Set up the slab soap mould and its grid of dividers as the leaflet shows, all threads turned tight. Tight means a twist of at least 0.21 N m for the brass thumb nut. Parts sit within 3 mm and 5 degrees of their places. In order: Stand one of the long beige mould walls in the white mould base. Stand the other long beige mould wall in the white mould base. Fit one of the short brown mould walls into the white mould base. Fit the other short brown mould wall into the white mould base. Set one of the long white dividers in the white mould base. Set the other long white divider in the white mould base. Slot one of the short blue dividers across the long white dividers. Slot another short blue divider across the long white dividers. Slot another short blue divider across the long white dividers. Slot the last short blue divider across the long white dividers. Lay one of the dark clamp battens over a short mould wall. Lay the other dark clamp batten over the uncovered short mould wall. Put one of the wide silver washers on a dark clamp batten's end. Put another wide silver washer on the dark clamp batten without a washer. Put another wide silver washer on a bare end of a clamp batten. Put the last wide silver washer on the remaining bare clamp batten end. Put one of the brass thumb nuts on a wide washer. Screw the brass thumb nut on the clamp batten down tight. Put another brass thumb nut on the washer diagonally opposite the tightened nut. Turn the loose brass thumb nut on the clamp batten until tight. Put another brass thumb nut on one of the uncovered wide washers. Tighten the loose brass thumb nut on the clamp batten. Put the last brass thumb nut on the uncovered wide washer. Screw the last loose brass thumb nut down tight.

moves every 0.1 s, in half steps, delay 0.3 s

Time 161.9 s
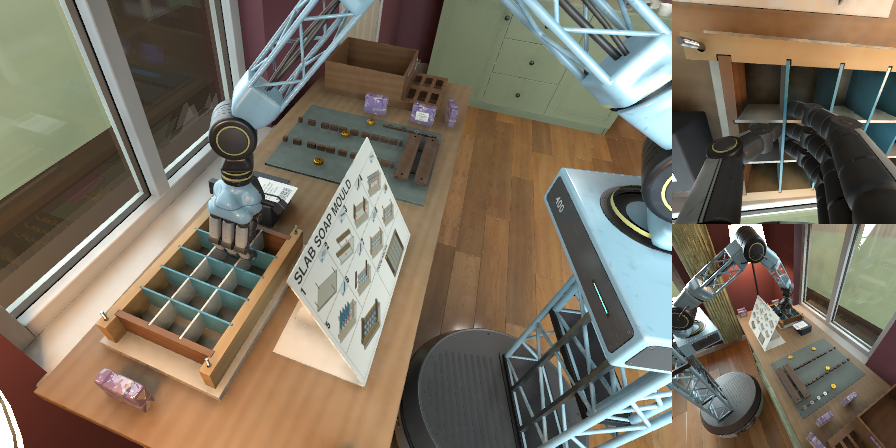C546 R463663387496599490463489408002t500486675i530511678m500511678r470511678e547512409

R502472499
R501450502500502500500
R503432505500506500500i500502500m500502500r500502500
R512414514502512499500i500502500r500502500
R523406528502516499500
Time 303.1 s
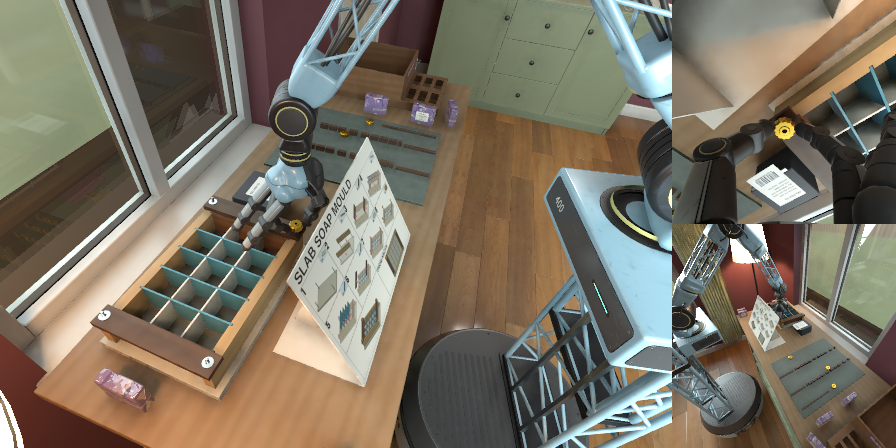C546 R493655398499600499405499470028t500474676i530624657m500525678r470624657e557489388

R499500498499604498500t500508497i500493506m500485495r500493506
R499500498497604499500t500512496m500482494
R500500500500604500500i500492506r500492506
R500498500500604500500t500512496i500492506r500492506
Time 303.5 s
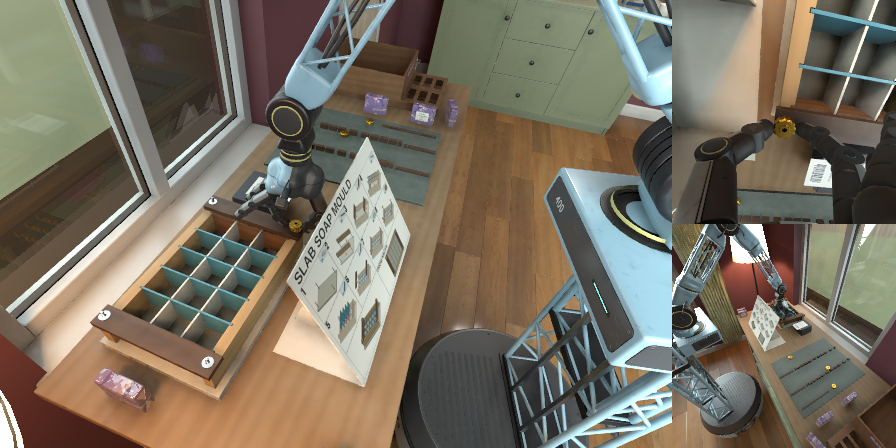C546 R492655398500600500410500545026t500474676i530624658m500523678r470624658e554489377

R499500498500604500500i500492506r500492506
R500500500500604500500i500492505r500492505
R499498498500604500500i500492505r500492505
R499500498500604500500i500492505r500492505
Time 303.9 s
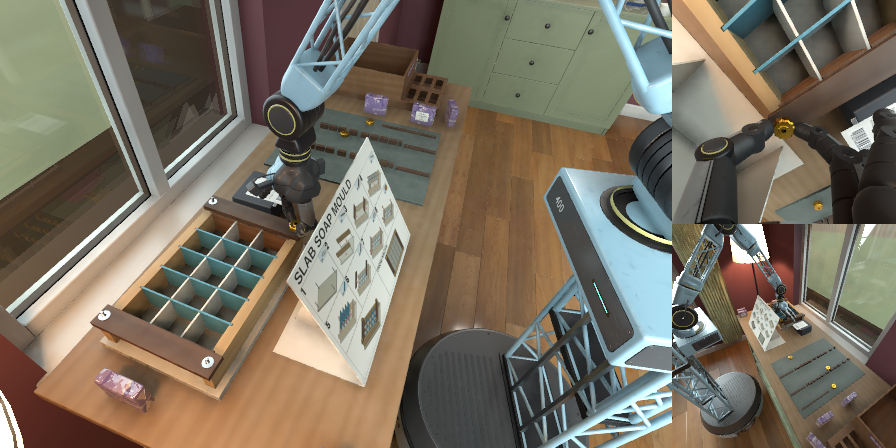C546 R492655398500600499466501594024t500475676i530614666m500522677r470614666e552491367

R500500500500604500500i500492505r500492505
R500500500500596500500i500493504r500492504
R500500500500562500500
hold
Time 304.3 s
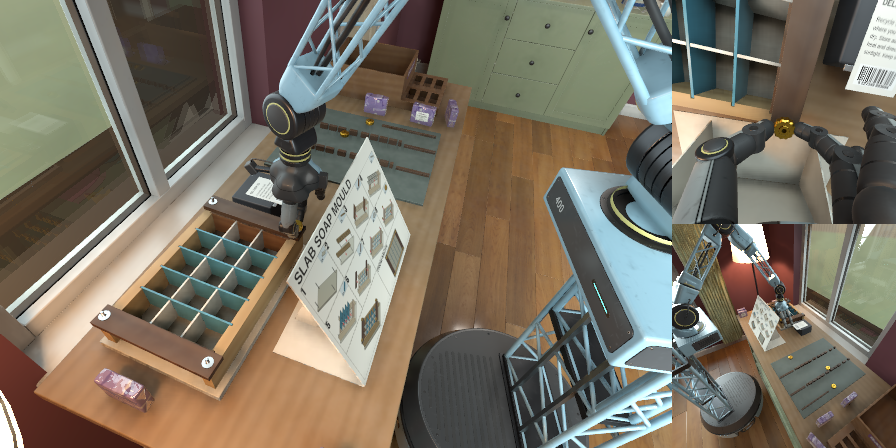C546 R492655398499600500541501591024t500475676i530604672m500522677r470604672e549493355

Ri500498501r500497501
hold
Rt500509497i500499500m500488496
R500498500500496500500t500503499i500501500m500496499r500501500
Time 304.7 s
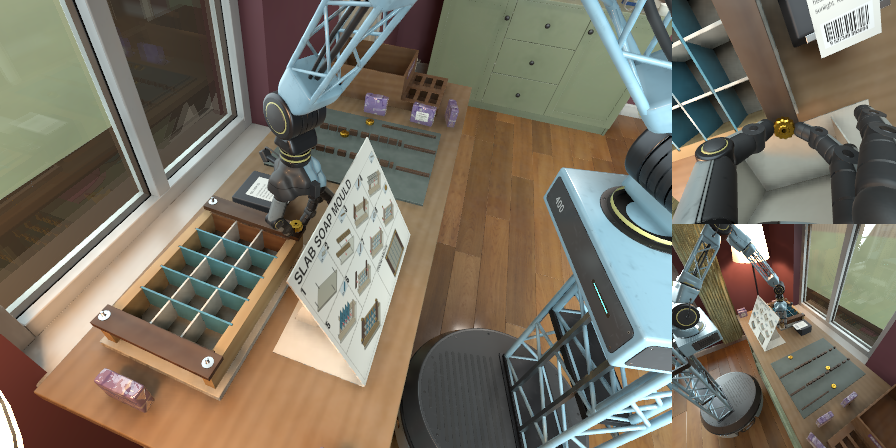C546 R492655398499600500571500570024t500476676i530599675m500522678r470597675e548495351

R500498500500486500500t500499500m500501500r500502499
R501500502500452500500
R501500502500416500500t500499500
R499500503500398500500t500499500m500501500
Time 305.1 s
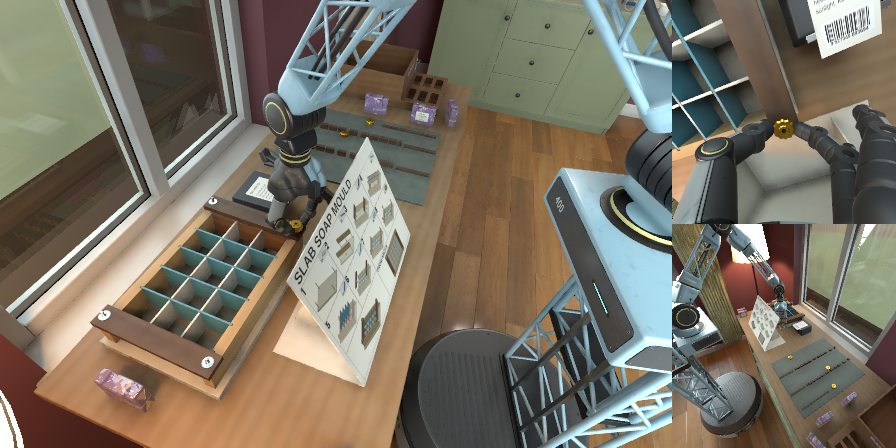C546 R492654397500600500569500572025t500475676i530599675m500523678r470596676e548494351

R500498500500396500500t500497500m500502500
R500498500500396500500t500496500m500503500
R500500500500396500500
R500500500500396500500i500506496r500506497
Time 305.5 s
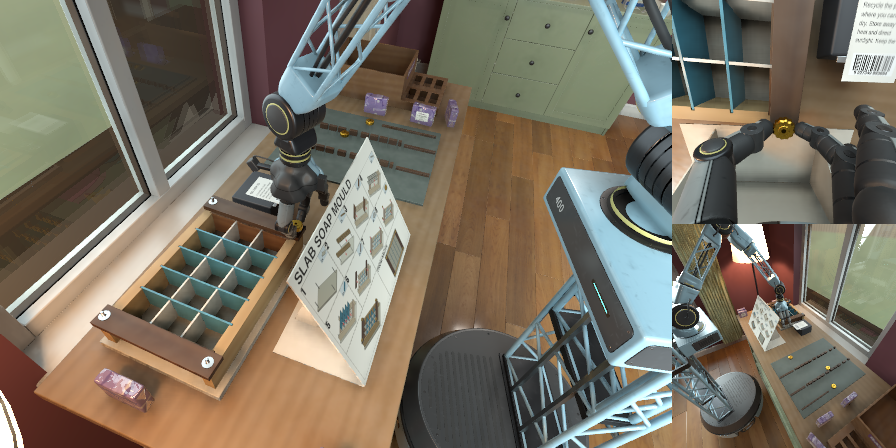C546 R492655398500600500517500599028t500473676i530599675m500525678r470597675e551492361

R500500500500396500500i500511493m500501500r500514492
R501498502500396500500i500513492m500501500r500516490
R501500502500396500500i500515490r500515490
R500500500500398500500i500513490m500501500r500512492
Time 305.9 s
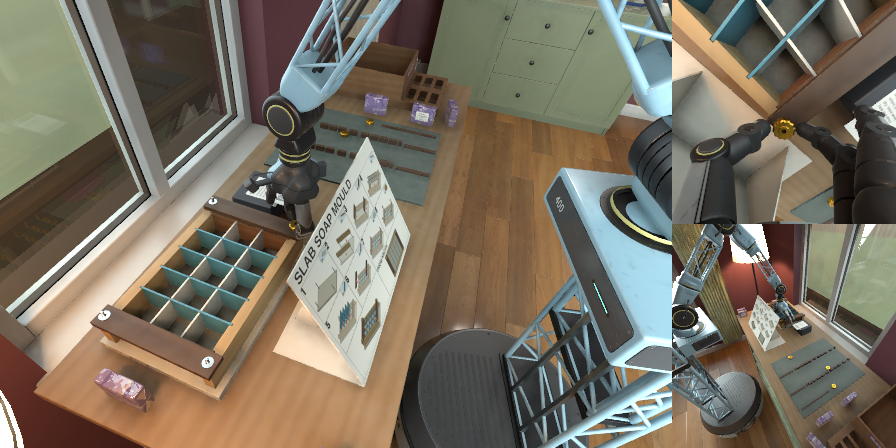C546 R492655398500600500444500583034t500469676i530602674m500527678r470600673e553490372

R500500500500398500500r500508494
R500500500500396500500i500505496r500507494
R501500502500396500500i500503497r500505496
R501500502500398500500i500505496
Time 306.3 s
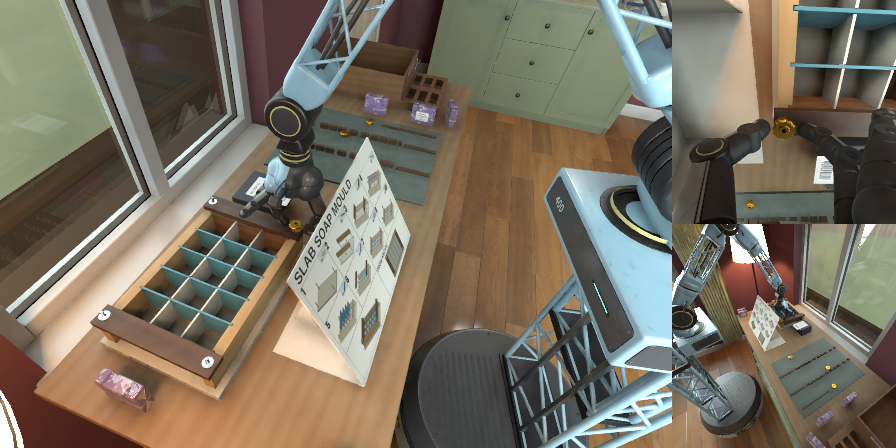C546 R492655398500600500402500522036t500469676i530618663m500528678r470619662e556489383

R500500500500404500500i500505496
R500500500500438500500
Ri500504496
hold
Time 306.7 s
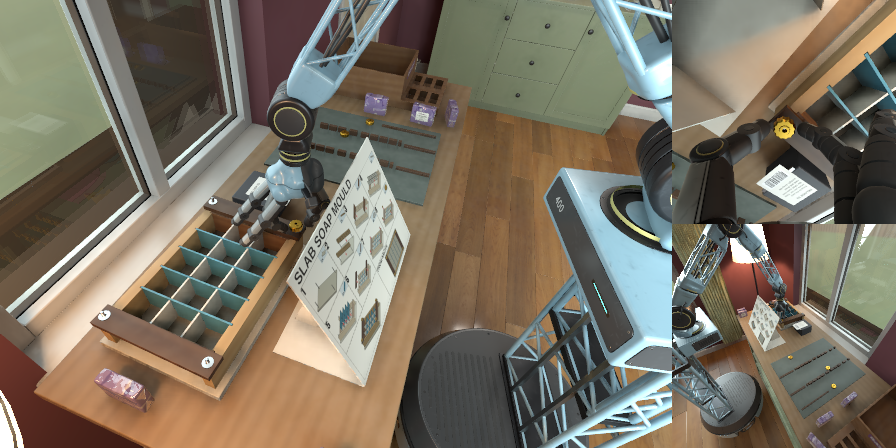C546 R492655398500600500414500449036t500469676i530619662m500528678r470625657e559490393

hold
R500500500500504500500t500502500m500498500
R500500500500514500500t500506500m500495500
R500500500500548500500
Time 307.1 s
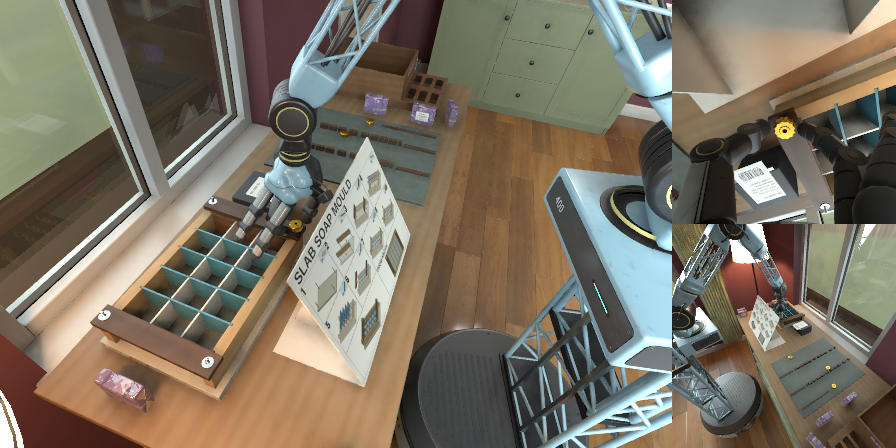C546 R492655398500600500425500434036t500469676i530624657m500528678r470625657e559490395

R500500500500582500500t500506500m500495500
R500500500500600500500t500506500m500500499
R502500499498604501500t500502499m500497499
R502500499498606501500t500506498i500496504m500490497r500497503
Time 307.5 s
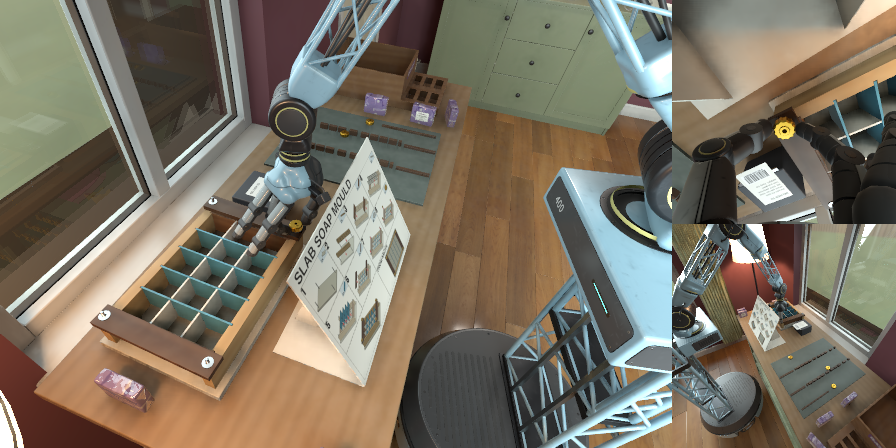C546 R492655398500600500412500453028t500474676i530624657m500525678r470625657e558490390

R499500498500604500500t500510496i500493506m500483495r500493506
R499500498499604498500t500511496i500493506m500482494r500493506
R499498498500604500500t500512496i500492506m500483494r500492506
R499498498500604500500i500492506r500492506
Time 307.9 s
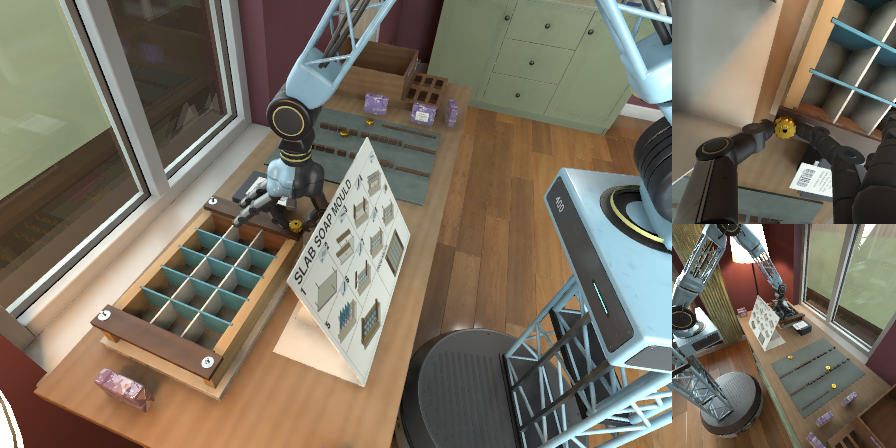C546 R493655398499600499404500527025t500476676i530623658m500524678r470623658e555489380

R499498498500604500500i500492506r500492506
R499500498500604500500i500492505r500492505
R499498498500604500500i500492505r500492505
R499498498500604500500i500492505r500493504
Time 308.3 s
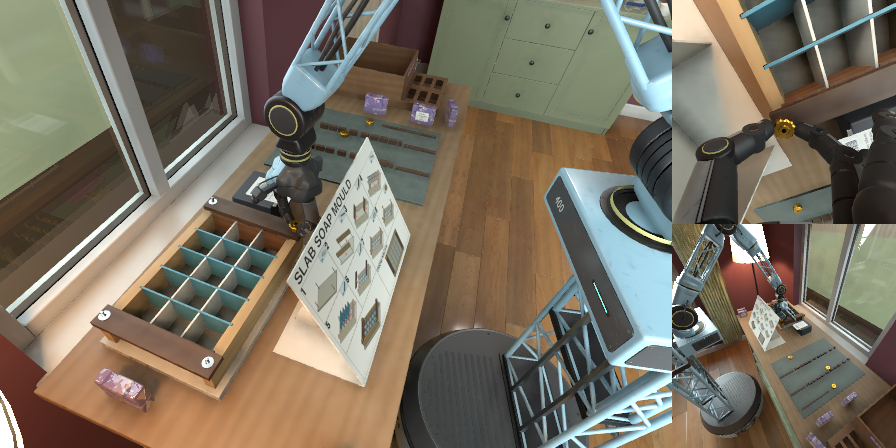C546 R493655398500600500449500586024t500476676i530613666m500523678r470614666e552490369

R500500500500604500500i500492505r500493504
R500500500500604500500
R500498500500596500500i500497501r500495503
R498498501500560500500
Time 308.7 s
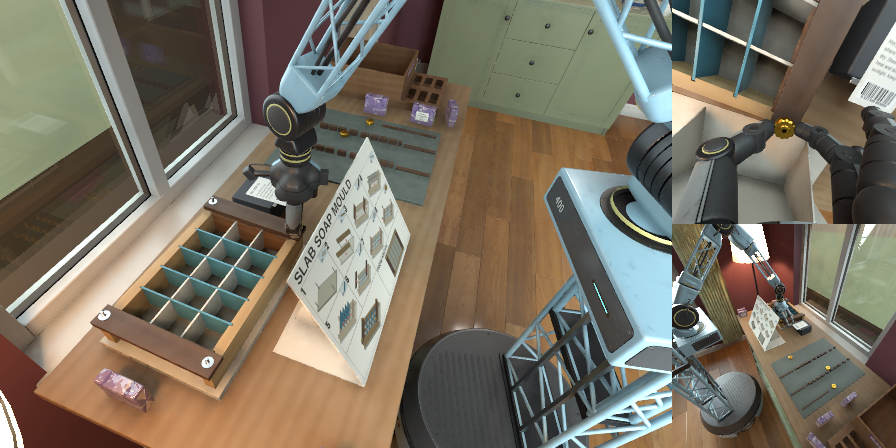C546 R493655398500600500523500597024t500476676i530604672m500523678r470604672e550493357

R500500500500524500500
Ri500497501r500499500
hold
R500498500500498500500t500509497m500487496
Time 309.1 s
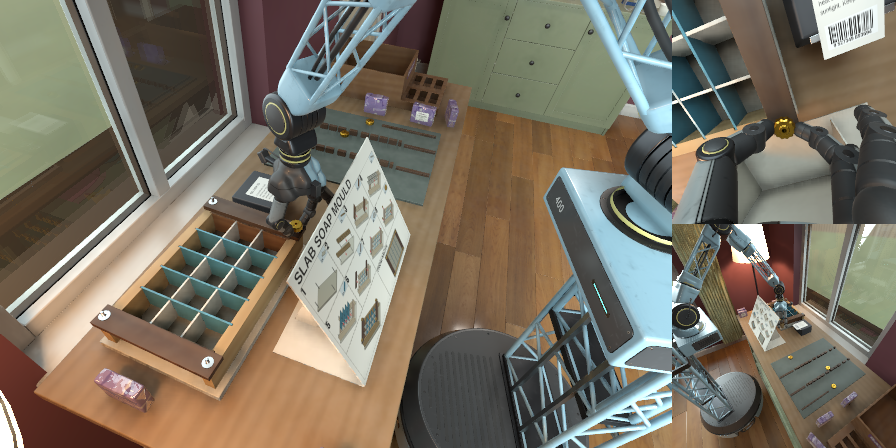C546 R492655397500600500571500571024t500476676i530599675m500523678r470599675e548495350

R500498500500494500500t500503499i500501500m500496499
R500500500500484500500t500499500i500503499m500501500
R501500502500452500500i500502499
R501500502500416500500t500499500
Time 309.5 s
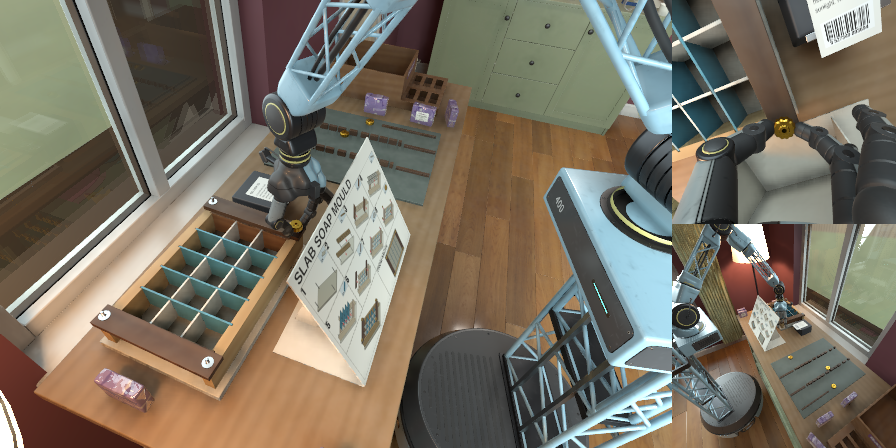C546 R492655397500600500571500571024t500476676i530596675m500523678r470598675e548495350

R501498502500398500500t500499500m500500499
R501498502500396500500t500497500m500502500
R500498500500396500500t500496500m500504500
R498500501500396500500
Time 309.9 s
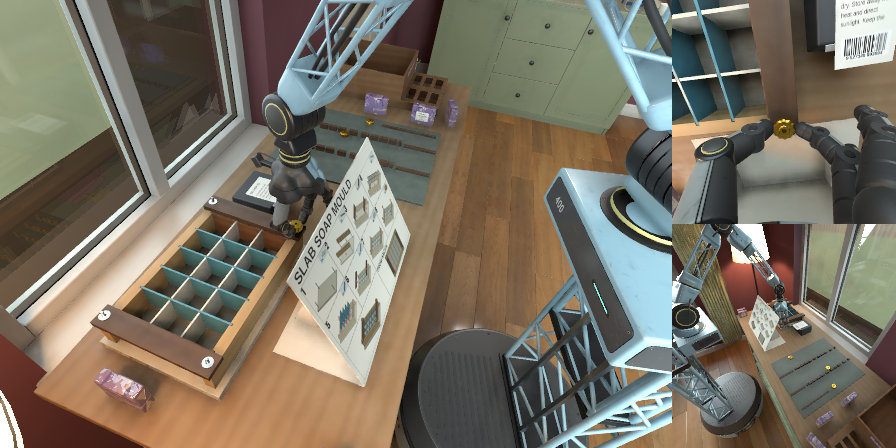C546 R492655398500600500535500594028t500474676i530599675m500525678r470598675e550492358

R500500500500396500500i500511494m500502500r500511494
R500500500500396500500i500516490r500516490
R500500500500396500500i500516490r500516490
R501500502500398500500i500515489r500516489
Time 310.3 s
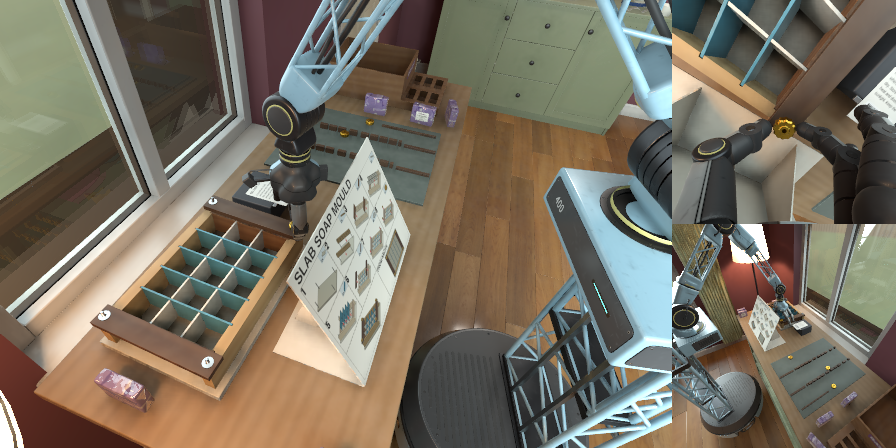C546 R492655398500600500461500592035t500470676i530599674m500528678r470599675e552490369

R501500502500398500500i500511492r500511491
R501500502500396500500i500507494r500508494
R500500500500396500500
R500500500500398500500i500502498
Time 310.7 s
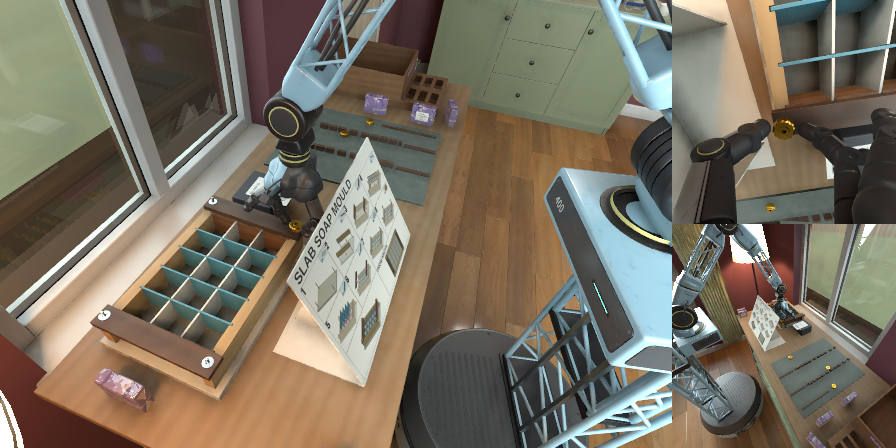C546 R492655398500600500408500540035t500470676i530619662m500528678r470619662e555489380

R501500502500398500500
R501500502500404500500
R500500500500438500500
hold
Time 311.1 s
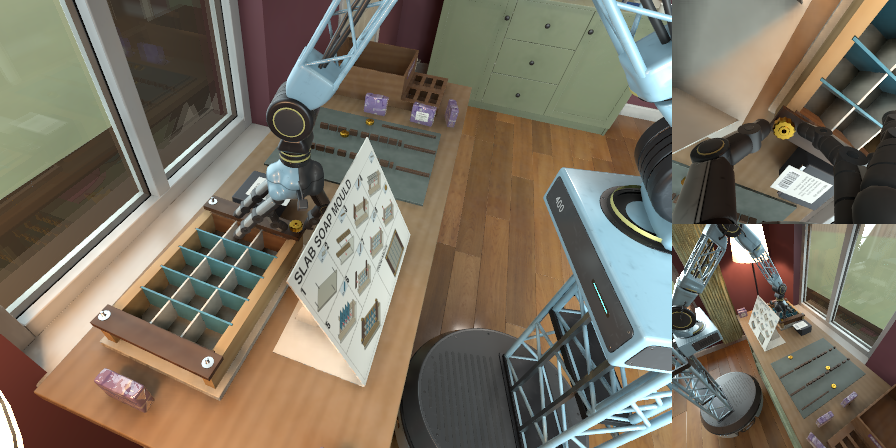C546 R492655398500600500403500475035t500470676i530624658m500528678r470624657e557490388

R500498500500498500500
hold
Rt500503499m500499500
R500500500500504500500t500506499m500496500
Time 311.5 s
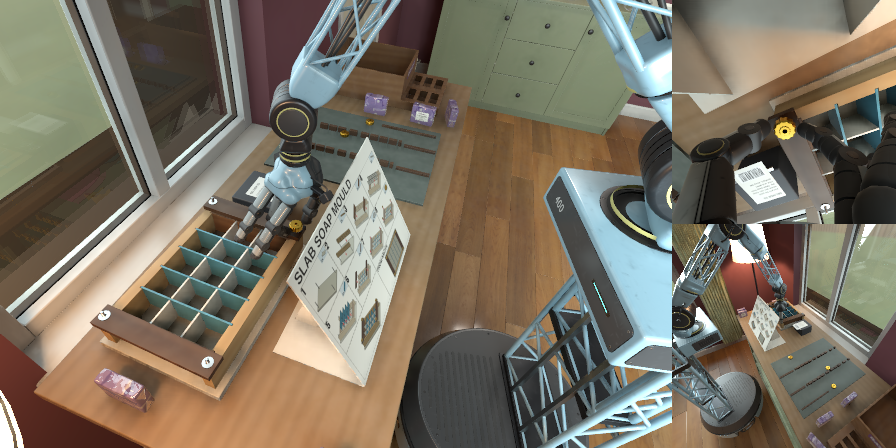C546 R492655398500600500425500434035t500470676i530625657m500528678r470624657e559490394

R499500498500514500500t500506500
R499500498500548500500t500505500m500496500
R500500500500582500500t500501500m500496500
R501500497500600500500t500502499m500497499
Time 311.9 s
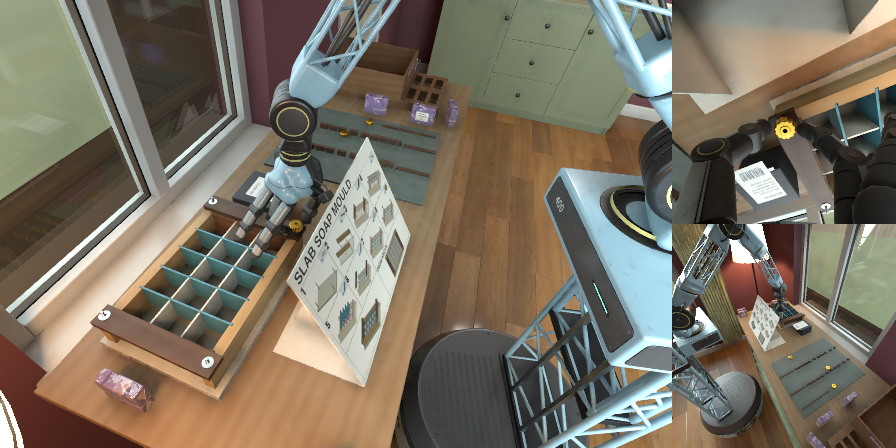C546 R493655398500600500424500435030t500473676i530625657m500526678r470624657e559490394

R502500499498604501500t500506498i500495504m500491497r500495504
R500500500498606501500t500511496i500493506m500485495r500493506
R500500500499604498500t500512496i500493506m500484494r500492506
R500500500499604498500t500512496i500492506m500483494r500492506
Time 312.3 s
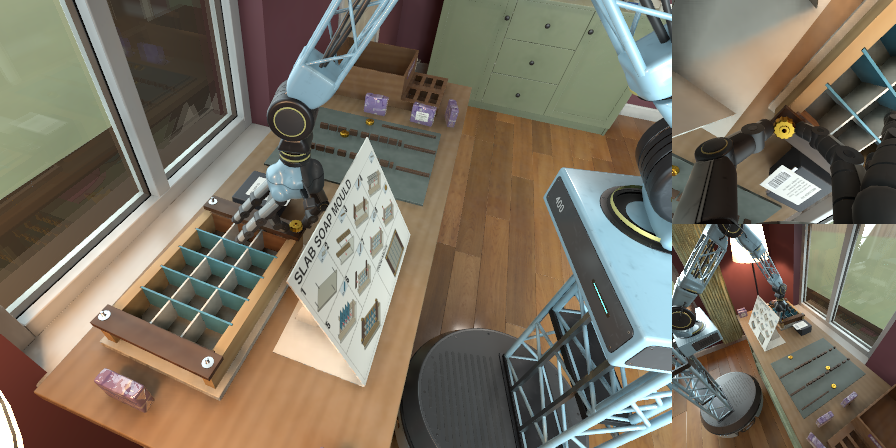C546 R492655398500600500401500489026t500474676i530624657m500524678r470624657e556489385

R500500500500604500500i500492506r500492506
R500498500500604500500i500492505m500484495r500492505
R501498497500604500500i500492505r500492505
R500500500500604500500i500492505r500492505
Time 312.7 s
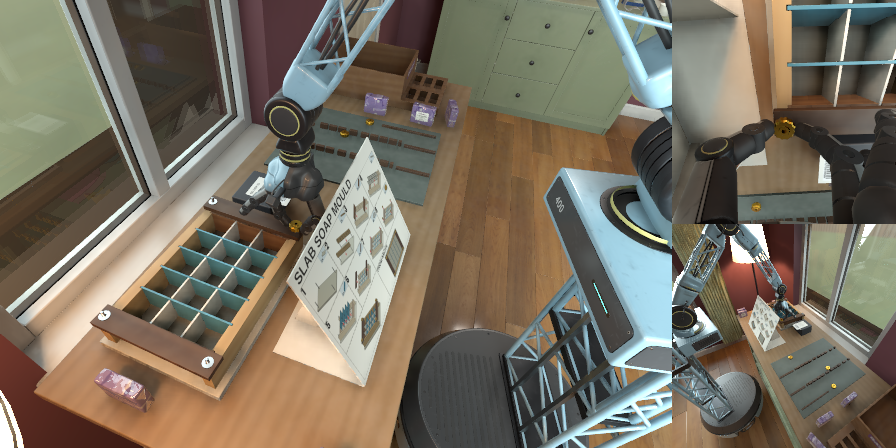C546 R492655398500600499421500561024t500476675i530615664m500523677r470615665e554490374

R500500500500604500500i500492505r500492505
R500500500500604500500i500492505r500492505
R500500500499604498500i500492504r500493503
R500500500499602498500
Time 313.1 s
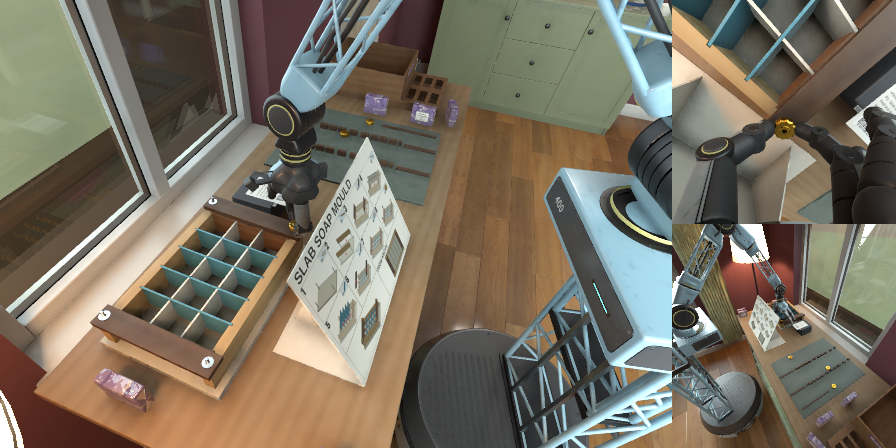C546 R492655398499600500485500599024t500476675i530606671m500523677r470605671e551491363

R502500499500596500500
R502500499500562500500i500497501r500498501
R502500499500524500500
hold
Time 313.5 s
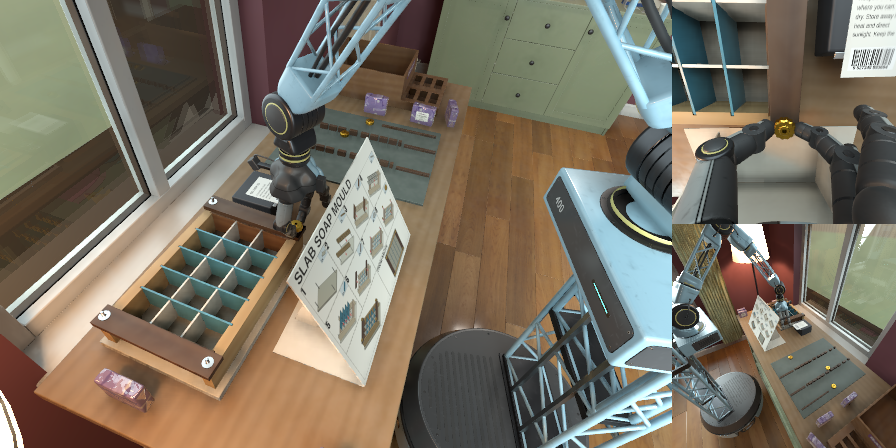C546 R492655398500600499557500582024t500476675i530597675m500523678r470597675e548494352

hold
R500500500500494500500t500509497m500488496
R500500500500484500500t500503499m500496499
R502500499500450500500t500499500m500501500
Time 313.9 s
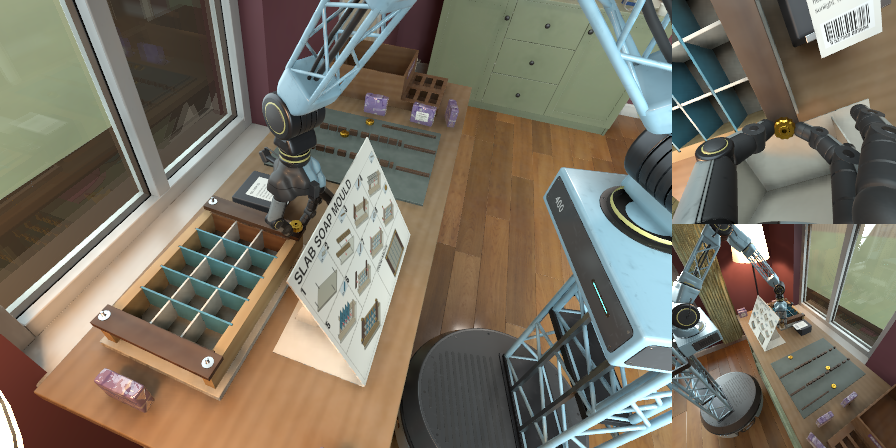C546 R492655398500600500571500570024t500476675i530595676m500523678r470595676e548495350

R503500501500416500500
R501500502500398500500t500499500
R499498503501396502500t500499500m500501500
R500498500500396500500t500497500m500502500
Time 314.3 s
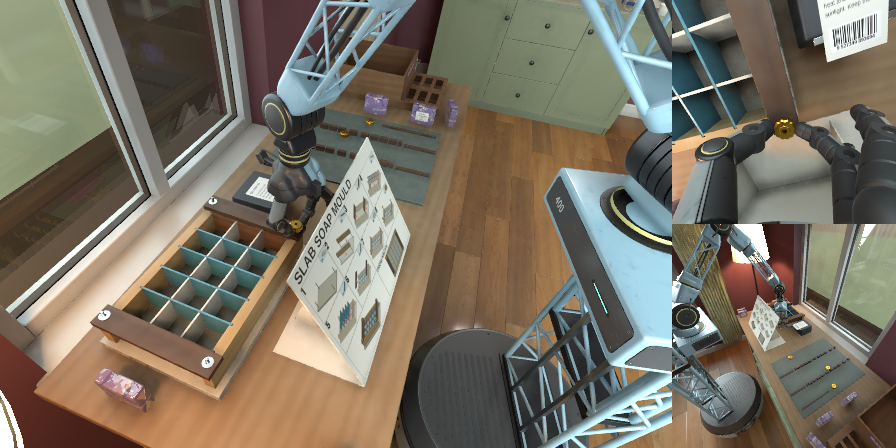C546 R492655397500600500552500585026t500475676i530595676m500525678r470595676e549493355

R500498500500396500500t500496500m500503500
R498500501500396500500
R501500502500396500500i500507497r500507496
R501500502500396500500i500516491r500517491
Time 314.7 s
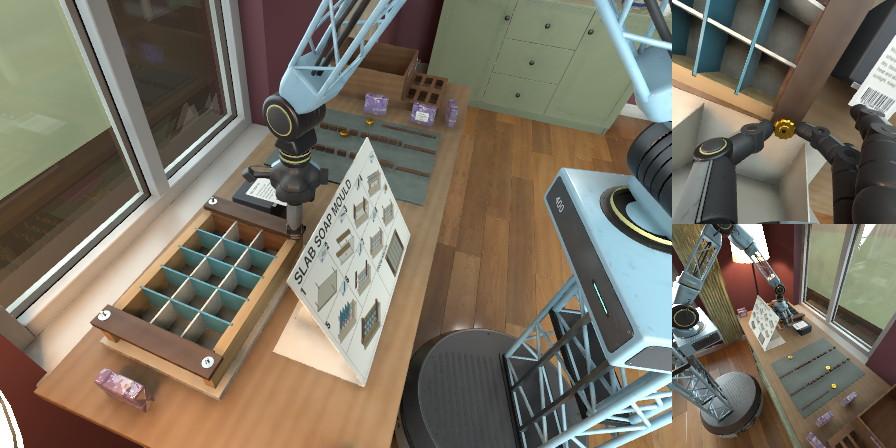C546 R493655397500600500479500598030t500473676i530595676m500526678r470595676e552491366

R500500500500396500500t500499500i500517491r500520488
R500500500500398500500i500516490r500519488
R501498502500398500500i500514490r500513490
R501498502500396500500i500511491r500508493
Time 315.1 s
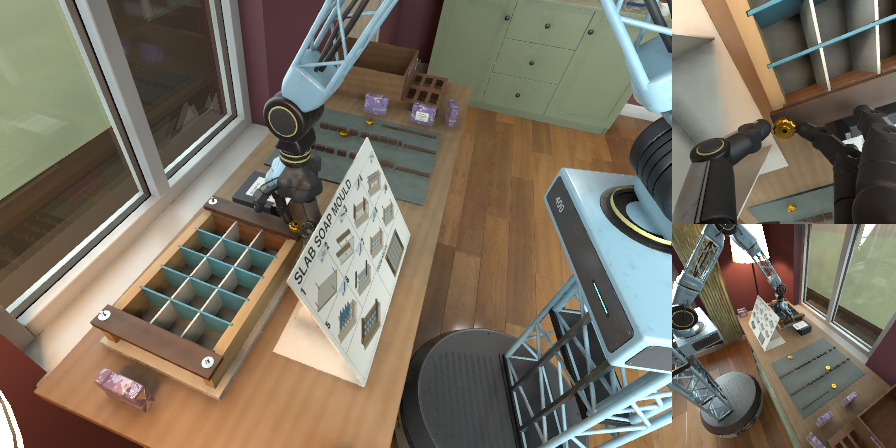C546 R492655398500600500417500556035t500470676i530605671m500528678r470606671e554489377

R501500502500396500500i500508494r500504496
R500502500500396500500r500503497
R500500500500404500500i500502498r500503497
R498500501500440500500
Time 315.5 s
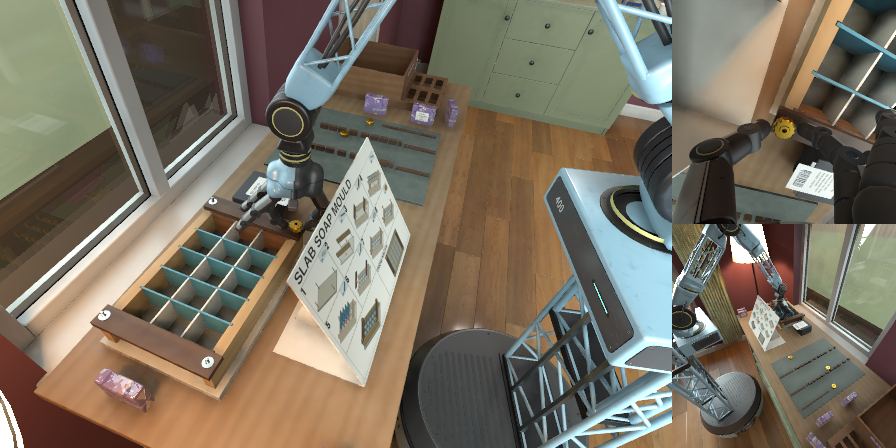C546 R493655398500600500401500484035t500470676i530621660m500528678r470619662e557489388

R500500500500478500500r500503497
R500500500r500504497
hold
hold
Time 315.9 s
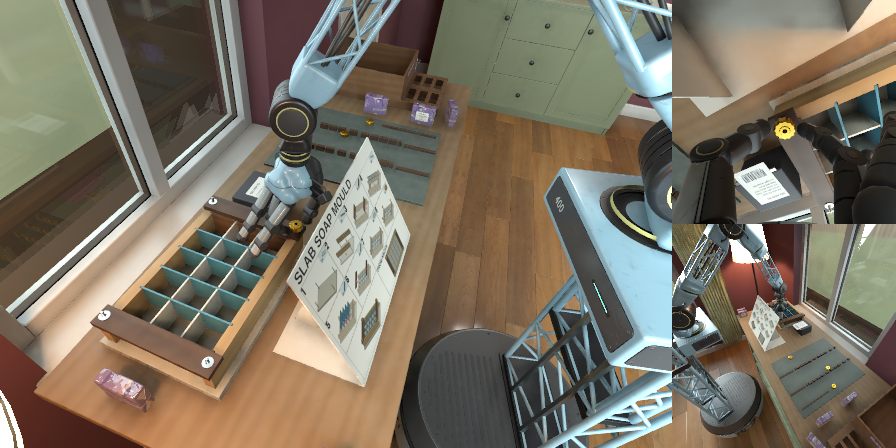C546 R492655398500600500425500434035t500470676i530624657m500528678r470617664e559490394

Rr500505496
R500500500500502500500t500503500m500497500r500505495
R500500500500506500500t500505500m500495500
R500500500500528500500
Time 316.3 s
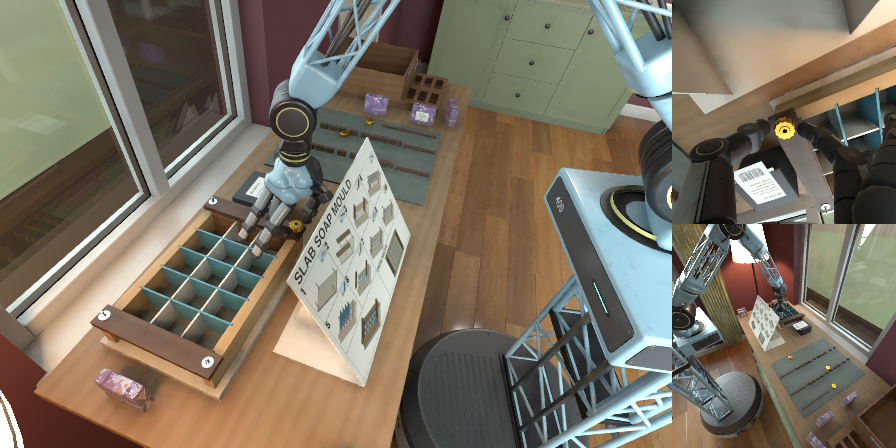C546 R492655398500600500425500434035t500470676i530624657m500528678r470620661e559490394

R500500500500566500500t500505500m500499500
R502500499500594500500t500505500m500501500
R501500497500604500500t500502500
R499500498500604500500t500503499i500499502m500492498r500498502
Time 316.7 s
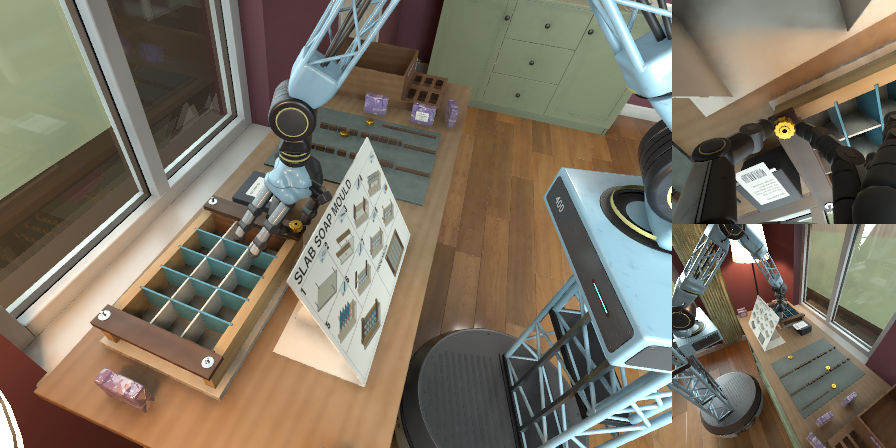C546 R492655398500600500416500446028t500474676i530624657m500525678r470624657e558490391

R499500498498604501500t500508497i500495505m500485496r500495505
R499500498498604501500t500511496i500493506m500481494r500493506
R499498498500604500500i500493506m500484494r500492506
R499498498499604498500t500513496i500492506m500483494r500492506
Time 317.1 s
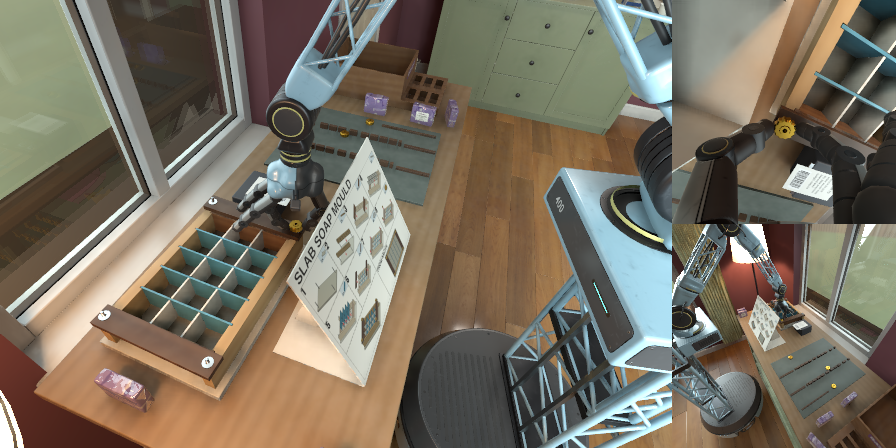C546 R493655398500600500400500508027t500475676i530624657m500525678r470624657e556489383

R499498498499604498500i500492506r500492506
R499500498500604500500i500492506r500492505
R499498498500604500500i500492505r500492505
R499498498500604500500i500493505r500492505
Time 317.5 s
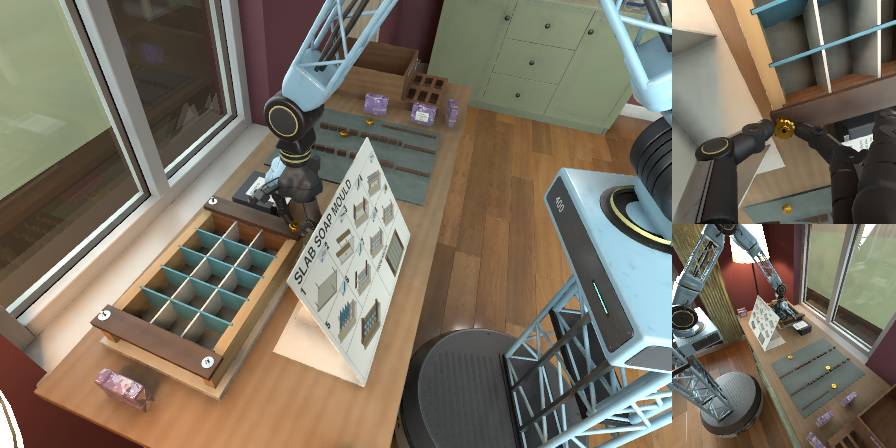C546 R493655398500600499441500581023t500476676i530615665m500522678r470615665e552490370

R499500498500604500500t500512496i500495503r500492505
R499500498500604500500i500496502r500492505
R499500498500604500500i500499500r500494503
R498498501500580500500i500498501
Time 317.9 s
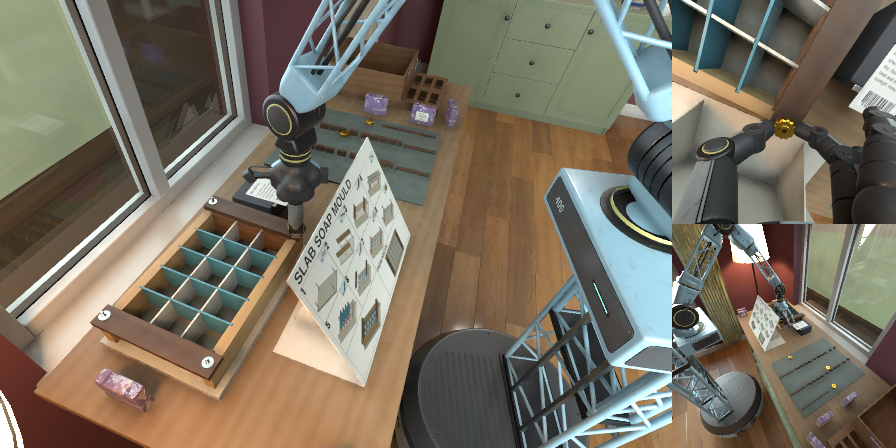C546 R492655398500600500513501599023t500476676i530607671m500523678r470605671e550492358

R500498500500540500500i500496502
Rr500498501
hold
Rt500508497i500497501m500488496r500497501
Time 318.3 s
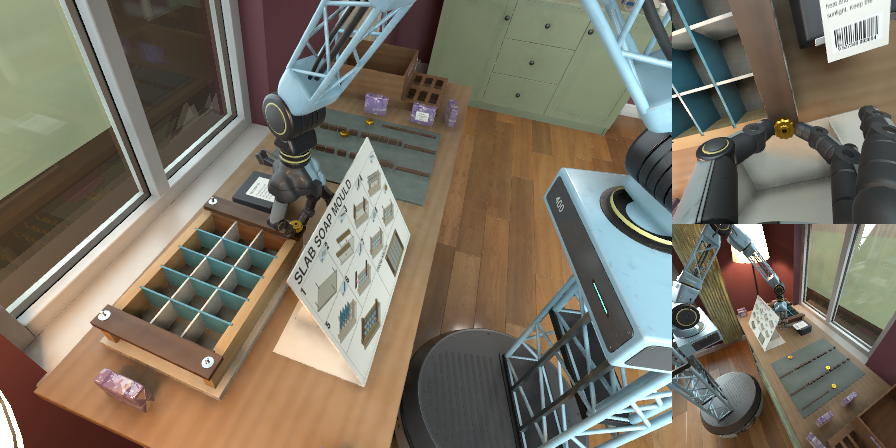C546 R492655397500600500570500571023t500476676i530603673m500523678r470597675e548495350

R500498500500498500500t500504498i500499500m500494498r500499500
R500500500500494500500t500501500i500501499m500499500r500502499
R500500500500470500500t500499500m500501500
R500498500500432500500
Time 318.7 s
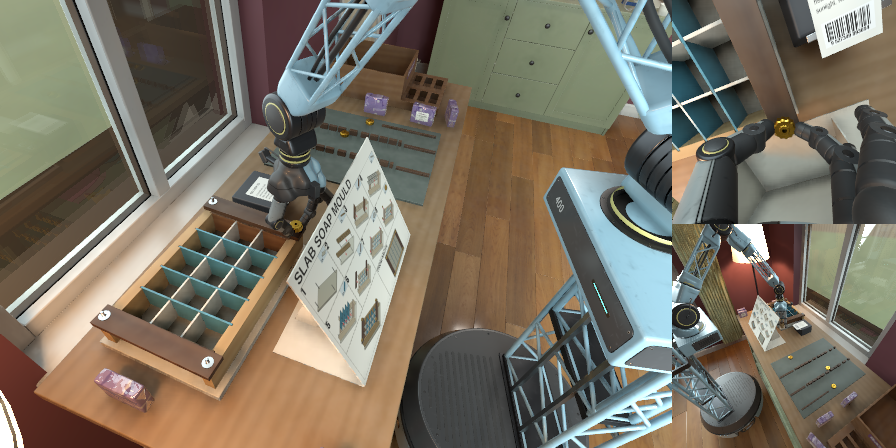C546 R492655397500600500571500571024t500476676i530598675m500523678r470595676e548495350

R501500502500404500500t500499500i500501500
R499500503500396500500t500499500m500500499
R500500500500396500500t500495500i500502500m500503500r500502499
R500498500500396500500t500494499i500512493m500504500r500514492
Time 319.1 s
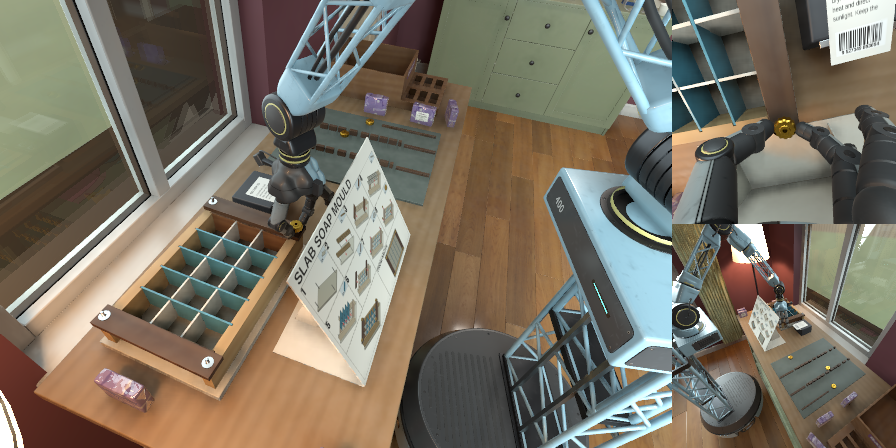C546 R492655397500600500544500590028t500474676i530600674m500526678r470597675e549493356

R503500501500396500500i500515490r500517490
R501500502500396500500t500498500i500516488m500501500r500516490
R501500502500396500500i500512491r500515489
R498498501500398500500i500509493r500511491
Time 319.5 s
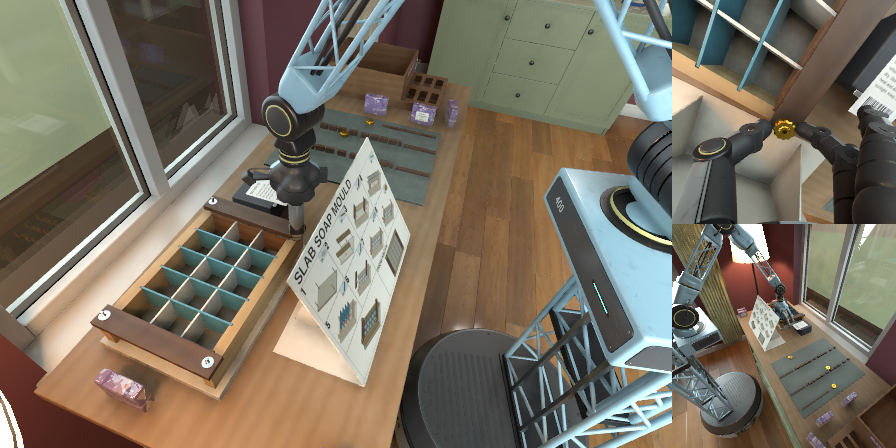C546 R492655398500600500470500595035t500470676i530607671m500528678r470605671e552491367

R500498500500398500500t500501500i500505495
R501500502500396500500
R503500501500396500500i500502498r500502498
R501500502500398500500i500503497
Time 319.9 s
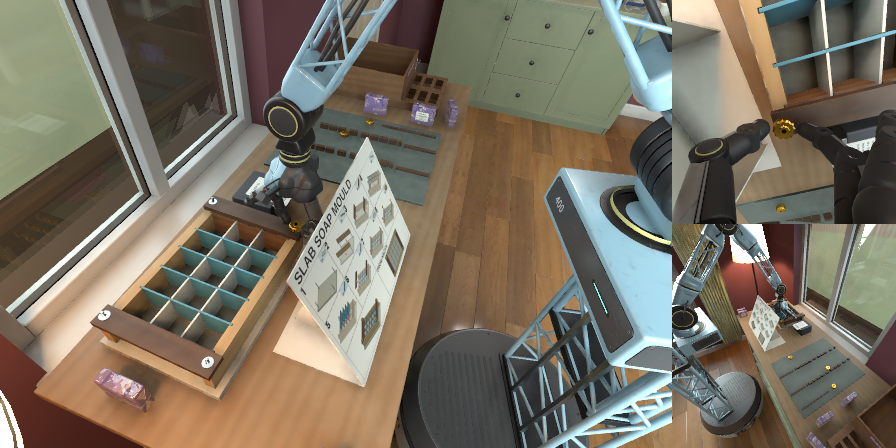C546 R492655398500600500412500548037t500469676i530623659m500529678r470622659e555489378

R500500500500398500500i500503497
R500500500500396500500i500505496
R501500502500420500500i500503497
R501500502500460500500
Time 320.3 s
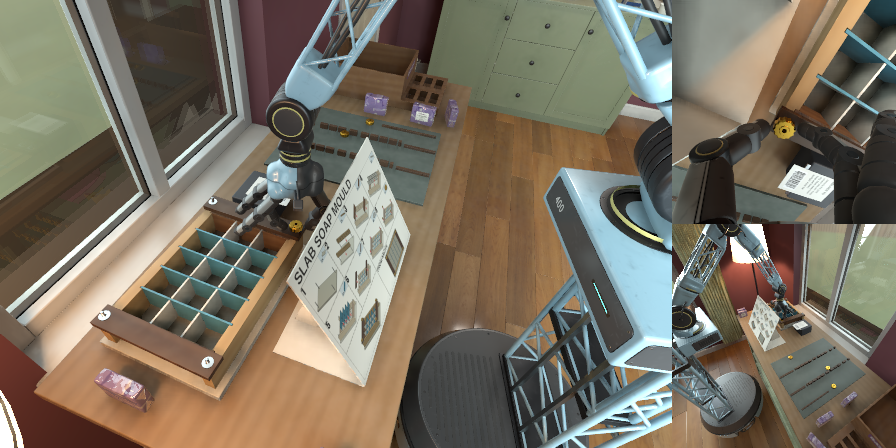C546 R492655398500600500403500475036t500469676i530621661m500529678r470624657e557490389

Ri500505496
Ri500503497
hold
R498500501500504500500t500504500i500504496m500497500
